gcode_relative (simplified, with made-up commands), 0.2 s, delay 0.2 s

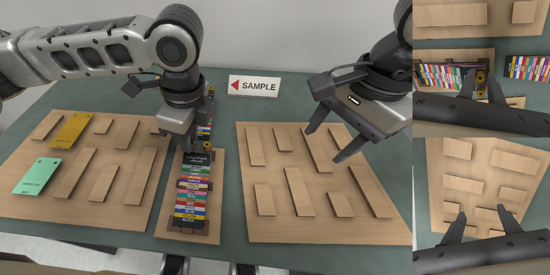R 337 -191 112, 0 0 -100, 87 50 0, 60. L 341 69 70, 0 0 -100, 97 -24 0, 23. Base. Head 6 52. Camera 115 8 376, 62 7 -78, 11 -99 0

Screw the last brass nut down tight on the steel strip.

T2 G91 G1 X0.0 Y0.0 Z0.0 A0.0 B0.0 C0.3 S12.9
